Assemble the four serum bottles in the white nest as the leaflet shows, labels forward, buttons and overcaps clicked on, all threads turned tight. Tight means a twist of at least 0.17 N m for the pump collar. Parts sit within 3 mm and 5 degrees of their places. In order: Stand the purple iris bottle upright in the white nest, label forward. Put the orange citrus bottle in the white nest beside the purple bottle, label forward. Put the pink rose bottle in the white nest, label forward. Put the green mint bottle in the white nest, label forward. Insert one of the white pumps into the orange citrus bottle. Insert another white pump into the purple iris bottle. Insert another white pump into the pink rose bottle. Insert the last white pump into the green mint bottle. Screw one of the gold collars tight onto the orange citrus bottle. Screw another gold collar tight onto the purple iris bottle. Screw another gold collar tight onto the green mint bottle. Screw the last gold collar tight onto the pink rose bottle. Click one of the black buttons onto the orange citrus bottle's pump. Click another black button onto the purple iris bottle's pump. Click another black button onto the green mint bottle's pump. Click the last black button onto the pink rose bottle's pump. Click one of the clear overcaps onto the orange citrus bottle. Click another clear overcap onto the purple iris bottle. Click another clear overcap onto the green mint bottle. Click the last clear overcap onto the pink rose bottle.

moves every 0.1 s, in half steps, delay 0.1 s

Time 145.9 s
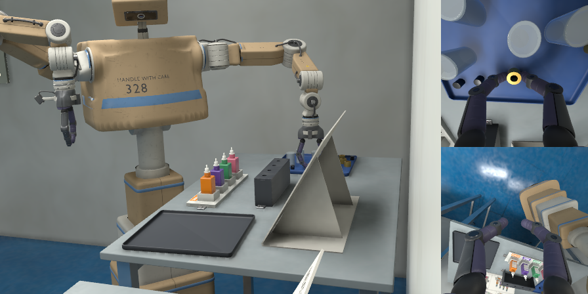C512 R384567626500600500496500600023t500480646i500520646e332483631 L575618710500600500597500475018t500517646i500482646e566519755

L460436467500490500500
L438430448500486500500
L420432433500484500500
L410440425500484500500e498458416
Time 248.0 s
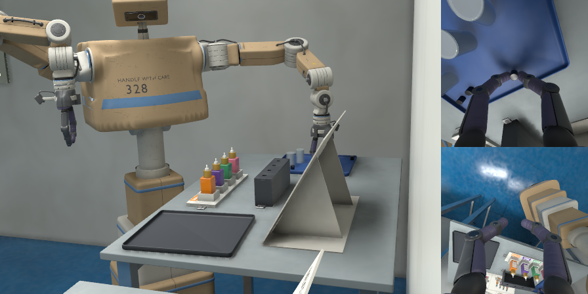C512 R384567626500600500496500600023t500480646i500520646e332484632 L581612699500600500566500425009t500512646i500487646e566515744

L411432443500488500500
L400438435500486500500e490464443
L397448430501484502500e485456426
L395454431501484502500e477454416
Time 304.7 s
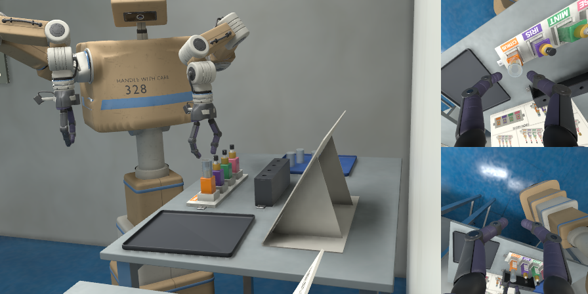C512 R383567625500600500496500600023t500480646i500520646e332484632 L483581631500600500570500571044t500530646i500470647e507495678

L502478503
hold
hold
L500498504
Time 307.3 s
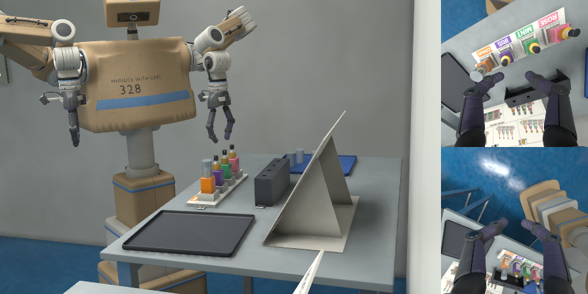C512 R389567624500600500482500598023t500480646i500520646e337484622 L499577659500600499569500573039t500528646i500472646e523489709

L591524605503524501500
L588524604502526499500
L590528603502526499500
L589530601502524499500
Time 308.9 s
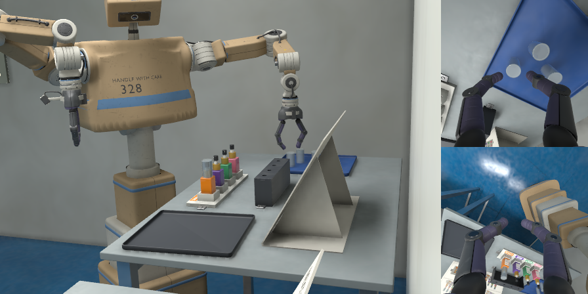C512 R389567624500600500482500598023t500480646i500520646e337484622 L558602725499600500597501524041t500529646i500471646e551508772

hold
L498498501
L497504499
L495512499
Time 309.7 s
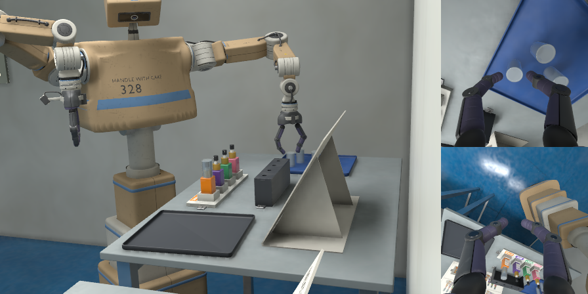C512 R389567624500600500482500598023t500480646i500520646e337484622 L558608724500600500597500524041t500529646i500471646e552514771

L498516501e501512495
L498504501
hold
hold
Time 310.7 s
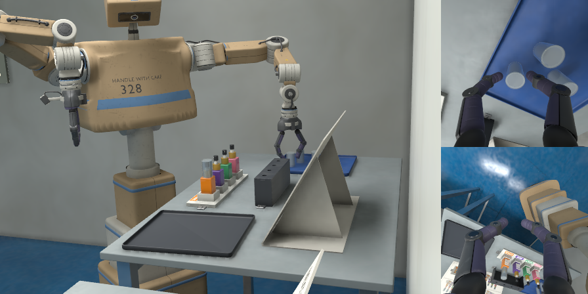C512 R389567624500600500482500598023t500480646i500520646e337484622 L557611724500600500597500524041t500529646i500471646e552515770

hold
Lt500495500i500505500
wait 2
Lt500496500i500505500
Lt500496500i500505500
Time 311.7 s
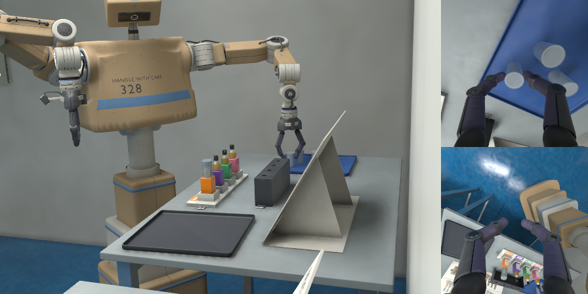C512 R389567624500600500482500598023t500480646i500520646e337484622 L557611724500600500597500524028t500523646i500477647e552515770

Lt500487496i500519493
Li500519493
hold
hold
L487480489
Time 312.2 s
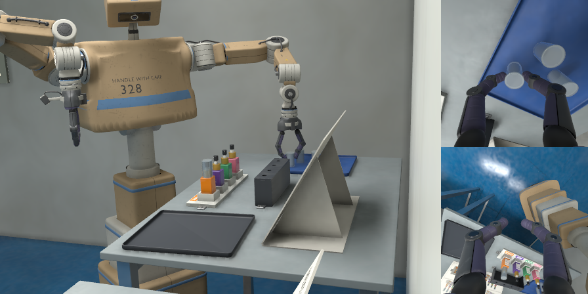C512 R389567624500600500482500598023t500480646i500520646e337484622 L557611724500600500597500524026t500521646i500479646e552515770

L472462472
L451444447
L431436429
L418434414e497454411
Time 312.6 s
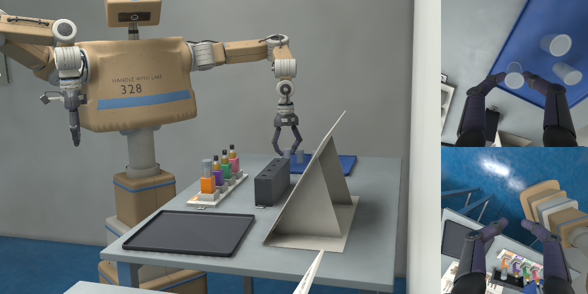C512 R389567624500600500482500598023t500480646i500520646e337484622 L550603716500600500597500524026t500521646i500479646e552511762

L414438411e487444397
L414440411500500500500e476444394
L412442408e462440390
L412446408e452446394
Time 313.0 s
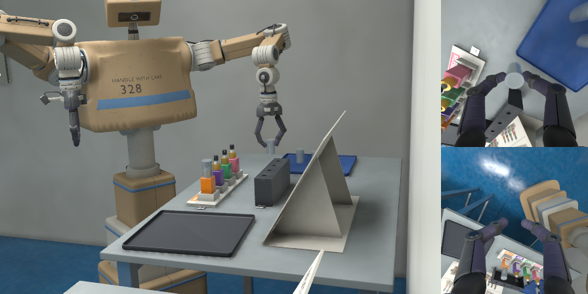C512 R389567624500600500482500598023t500480646i500520646e337484622 L535592700501600500597499524026t500521646i500479646e550502746

L414448407e445458398
L412450408e438470402
L411454406e423462406
L411460406e411464410
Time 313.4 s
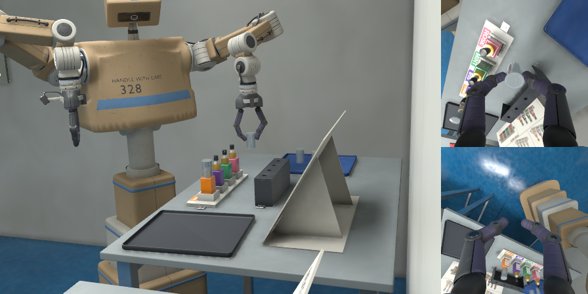C512 R389567624500600500482500598023t500480646i500520646e337484622 L514580677501600501597499524026t500521646i500479646e534490720

L411466406
L410478409
L419496415
L442516439
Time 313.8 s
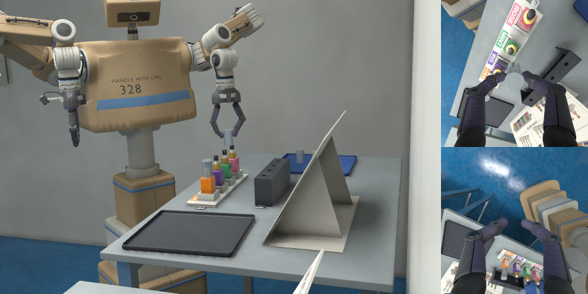C512 R388567624500600500482500598023t500480646i500520646e337484622 L496575657500600501597499524026t500521646i500479646e513488702

L468528468
L490522490
hold
hold
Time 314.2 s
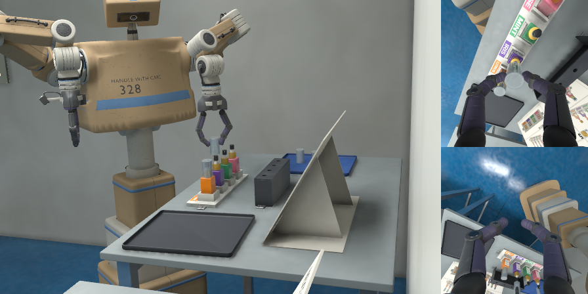C512 R389567624500600500482500598023t500480646i500520646e337484622 L489579650500600501597500524026t500521646i500479646e509492698

hold
hold
hold
L503498505
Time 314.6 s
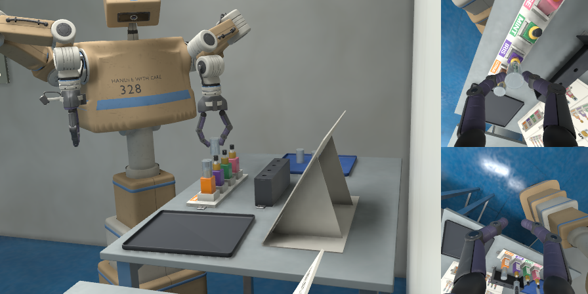C512 R389567624500600500482500598023t500480646i500520646e337484622 L489579650500600500597500524026t500521646i500479646e509492698

L504498507
hold
hold
hold
L500510504
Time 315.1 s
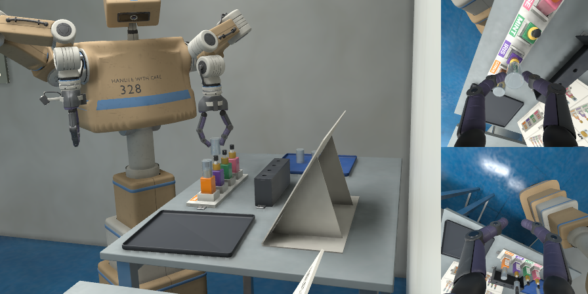C512 R389567624500600500482500598023t500480646i500520646e337484622 L490579650500600500597500524026t500521646i500479646e509492698

L501520506
L501528506
L502530503
L499528503
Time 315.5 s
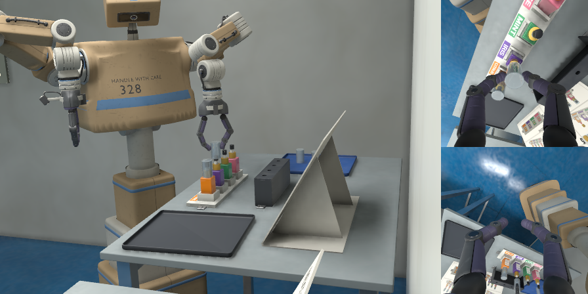C512 R389567624500600500482500598023t500480646i500520646e337484622 L490583650500600500597500524026t500521646i500479646e510494698

L499520503
L500512504
hold
hold
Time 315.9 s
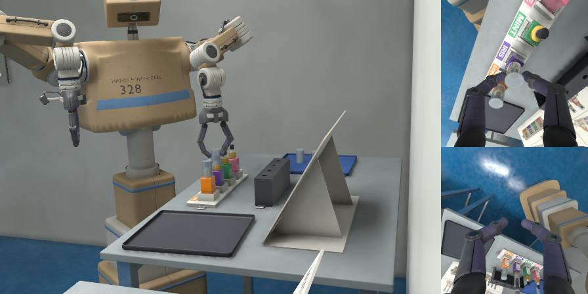C512 R389567624500600500482500598023t500480646i500520646e337484622 L490588650500600500597500524026t500521646i500479646e510498697

hold
L499506503t500478491i500531486
L499516503t500467482i500546471
L500522504t500465480i500549468
L500524504t500465480i500549467
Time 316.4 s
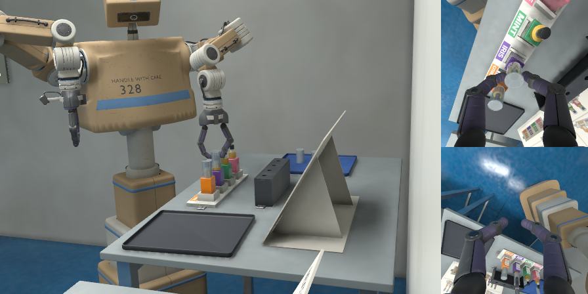C512 R389567624500600500482500598023t500480646i500520646e337484622 L490590650500600500597500524025t500520645i500479646e510499696

L499522503
L500526504
L500526504
hold
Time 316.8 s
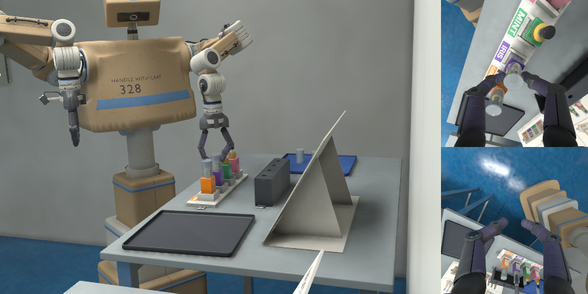C512 R388567624500600500482500598023t500480646i500520646e337484622 L490593650500600499597500524024t500519644i500479645e510501696

hold
L500510504e494500497
L500496504
L500486504
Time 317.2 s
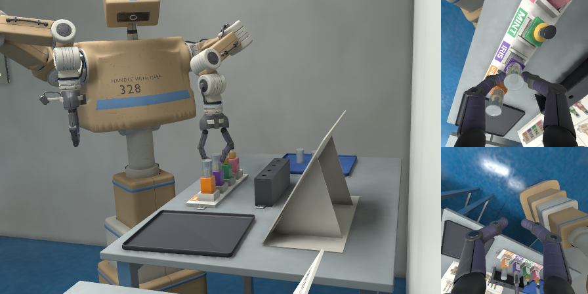C512 R389567624500600500482500598023t500480646i500520646e337484622 L490593650500600500597500524024t500520644i500479645e510500696

L499478505
L499480505
hold
hold
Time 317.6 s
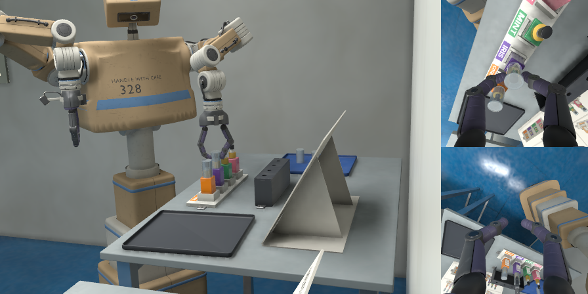C512 R389567623500600500482500598023t500480646i500520646e337484622 L490590650500600500597500524024t500520644i500479645e510498696

L502496503
L502498503t500473487i500540478
L500506504t500490497i500515495
L500514504t500501500i500499500
L500510504t500503500i500497500
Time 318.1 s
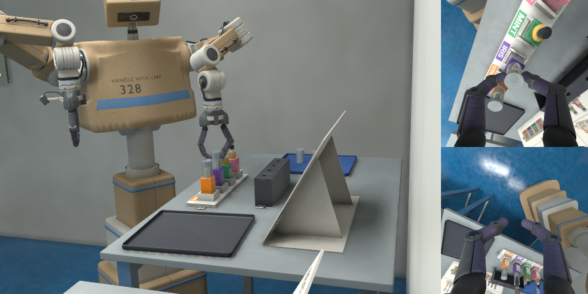C512 R389567624500600500482500598023t500480646i500520646e337484622 L490591650500600500597500524025t500521645i500479646e510498696

Lt500505500i500496500
Lt500506500i500494500
L499494503t500506501i500495501
L499474503t500503501
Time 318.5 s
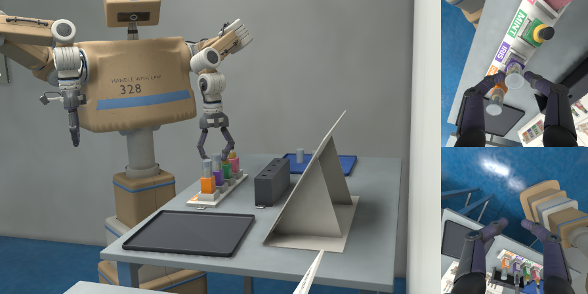C512 R389567624500600500482500598023t500480646i500520646e337484622 L490592650500600500597500524037t500527645i500474646e510499696

L502454503
L506444510
L516448521
L541470548t500501500
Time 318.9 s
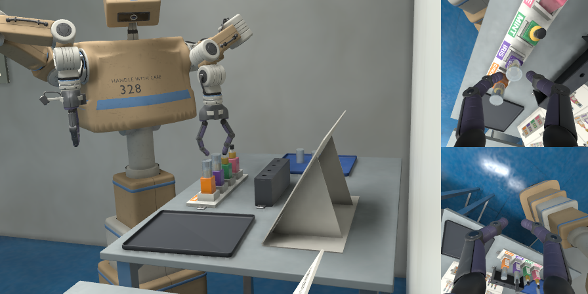C512 R389567624500600500482500598023t500480646i500520646e337484622 L490585651500600500597500524041t500529646i500471647e511495698

L565488573
L581502592e584490569
L589510601e584494581
L589514601
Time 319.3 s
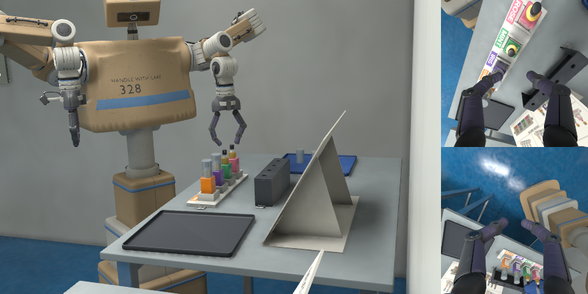C512 R389567624500600500482500598023t500480646i500520646e337484622 L505582667500600499597500524042t500530646i500471647e530490714

L590516600
L591518602
L591518602
L590520600e543516602
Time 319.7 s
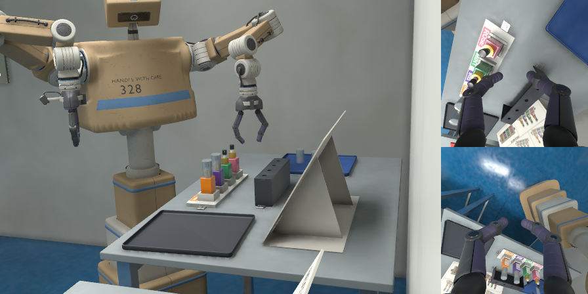C512 R389567624500600500482500598023t500480646i500520646e336484622 L523586687500600499597500524042t500530646i500471647e544494736

L591522602e533518606
L588522600
L589524601
L587524598
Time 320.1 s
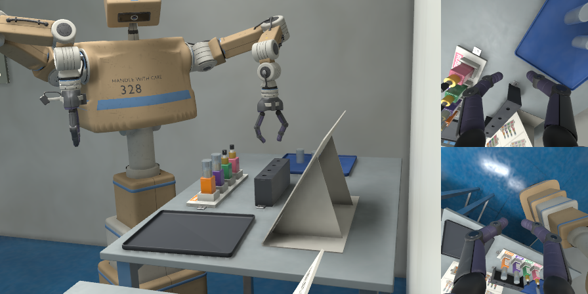C512 R389567624500600500482500598023t500480646i500520646e336484622 L540590706499600499597501524042t500530646i500471647e549497754

L588526597
L587528598
L580528590
L562526571
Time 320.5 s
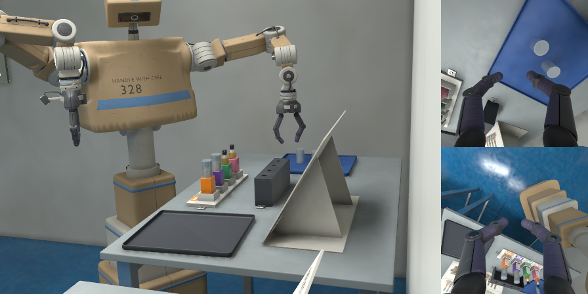C512 R389567624500600500482500598023t500480646i500520646e336484622 L559596726499600499597501524042t500530646i500471647e550506775

L539520544e497526523
L521510520
hold
hold
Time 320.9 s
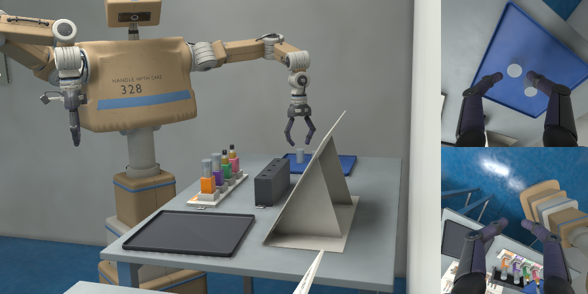C512 R389567624500600500482500598023t500480646i500520646e337484622 L569602737499600499597501524042t500530646i500471647e549512782

hold
hold
hold
L496496500
L494496497
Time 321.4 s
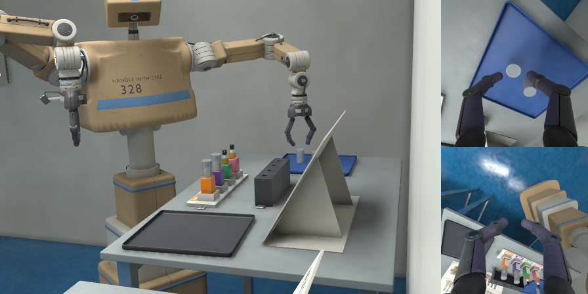C512 R389567624500600500482500598023t500480646i500520646e337484622 L569601737500600500597500524042t500530646i500471647e549512782

hold
L497496499
hold
hold
L498504501
